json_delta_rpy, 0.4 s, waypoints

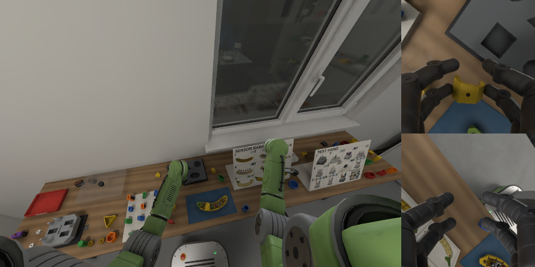R 348 -419 228, -34 -21 -92, -83 52 19, 32, tips 18 -24 147, 18 24 147, -18 25 146, -18 -24 147. L 470 97 96, 13 12 -98, 68 -73 0, 26, tips 19 23 145, 18 -18 145, -18 -26 146, -18 28 147. Base. Camera 112 -9 923, 68 -7 -73, -10 -100 0

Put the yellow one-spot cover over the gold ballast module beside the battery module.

{"right": {"position": {"x": 0.1, "y": 0.1, "z": 0.0}, "index": {"index_x": 0.0, "index_y": -0.1, "index_z": 0.1}, "middle": {"middle_x": 0.0, "middle_y": -0.1, "middle_z": 0.1}, "ring": {"ring_x": 0.0, "ring_y": 0.4, "ring_z": -0.7}}, "left": {"position": {"x": -91.3, "y": -95.9, "z": -1.7}, "rotation": {"roll": -0.9, "pitch": 0.4, "yaw": 29.1}, "thumb": {"thumb_x": 0.0, "thumb_y": -0.2, "thumb_z": -0.1}, "index": {"index_x": 0.0, "index_y": 0.3, "index_z": -0.1}, "middle": {"middle_x": 0.0, "middle_y": 8.3, "middle_z": -2.2}, "ring": {"ring_x": 0.0, "ring_y": -8.7, "ring_z": -1.7}}, "base": {"forward": 0.0, "left": -0.1, "turn_left": 0.0}}
